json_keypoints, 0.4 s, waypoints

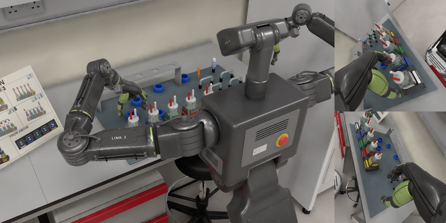R 310 -299 284, 1 0 -100, 69 72 0, 52, tips 15 13 125, 24 80 125, 6 80 126, -10 40 65, -21 39 59. L 399 233 188, 1 2 -100, -4 100 2, 80, tips 15 1 125, 23 -94 125, 6 -94 125, -9 -40 66, -22 -39 59. Base. Camera -669 663 1038, 70 -38 -60, -49 -87 -2
{"right": {"points": [308.7, -298.6, 404.0, 284.6, -324.7, 283.9, 334.5, -272.7, 284.2], "thumb": [15.3, 13.0, 124.8], "index": [23.9, 80.0, 125.2], "middle": [6.2, 80.1, 125.5], "ring": [-10.2, 40.4, 65.5], "little": [-21.5, 39.3, 59.2]}, "left": {"points": [397.7, 231.0, 308.2, 397.4, 283.0, 189.0, 401.4, 183.0, 187.4], "thumb": [14.7, 1.0, 124.6], "index": [23.4, -94.3, 125.3], "middle": [6.5, -93.9, 125.4], "ring": [-9.5, -40.4, 66.1], "little": [-21.6, -39.1, 59.2]}, "base": [0.0, 0.0, 0.000]}

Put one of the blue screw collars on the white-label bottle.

{"right": {"points": [308.2, -298.8, 404.1, 284.2, -324.9, 284.0, 334.1, -272.8, 284.3], "thumb": [15.2, 12.6, 124.7], "index": [24.0, 80.3, 125.4], "middle": [6.2, 80.0, 125.5], "ring": [-10.3, 40.3, 65.4], "little": [-21.9, 40.3, 57.8]}, "left": {"points": [448.8, 210.7, 296.2, 437.3, 261.3, 177.1, 462.9, 164.9, 175.5], "thumb": [14.8, 0.9, 124.7], "index": [23.4, -94.4, 125.2], "middle": [6.3, -93.8, 125.5], "ring": [-9.5, -40.4, 66.3], "little": [-21.4, -39.0, 59.1]}}
